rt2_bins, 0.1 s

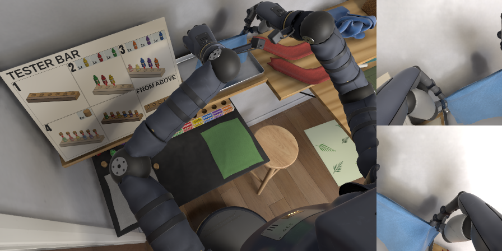R 629 -224 539, 41 15 -90, 91 -3 41, 0, tips 12 49 121, 24 47 124, 6 61 124, -10 43 56, -22 42 51. L 636 -61 538, 40 -17 -90, -91 3 -41, 0, tips 16 -38 124, 17 -53 125, 7 -45 63, -10 -43 56, -22 -42 51. Base. Camera 200 219 1085, 38 -20 -90, -47 -88 0

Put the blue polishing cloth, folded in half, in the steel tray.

0 139 127 127 126 131 128 255 128 128 128 128 128 128 128 128 128 128 128 128 128 128 128 139 127 128 128 130 128 255 128 128 128 128 128 128 128 128 128 128 128 128 128 128 128 128 128 128
